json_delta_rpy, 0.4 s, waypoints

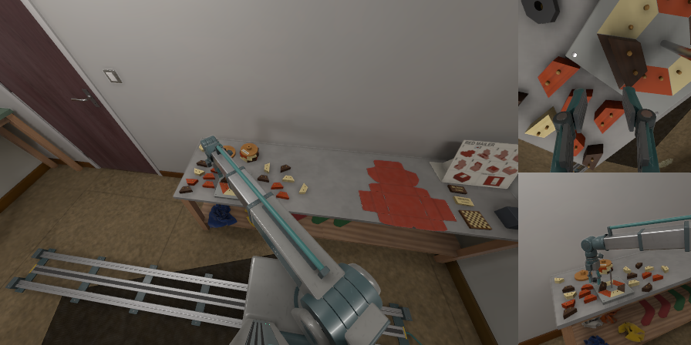R 607 501 80, 0 0 -100, -76 -65 0, 42. Base. Camera 28 180 899, 60 8 -80, 14 -99 0

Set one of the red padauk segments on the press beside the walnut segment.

{"arm": {"position": {"x": 8.1, "y": 73.8, "z": -22.0}, "rotation": {"roll": 0.1, "pitch": 0.1, "yaw": -32.1}}}
